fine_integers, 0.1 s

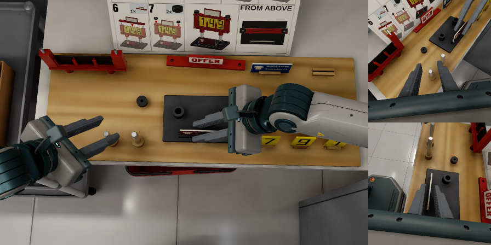R 536 -21 63, 1 61 -79, 100 -1 0, 22. L 523 177 115, 46 -45 -76, -71 -71 0, 40. Base. Camera 314 -18 1040, 24 3 -97, 3 -100 -3
53649,-2072,6297,-18536,-18415,-6297,2173,52259,17733,11528,25218,-10422,9222,3998,0,0,0

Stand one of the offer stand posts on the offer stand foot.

53667,-2040,7499,-18482,-18354,-6350,3573,52271,17783,10431,25222,-10426,9223,3998,-12,4,1
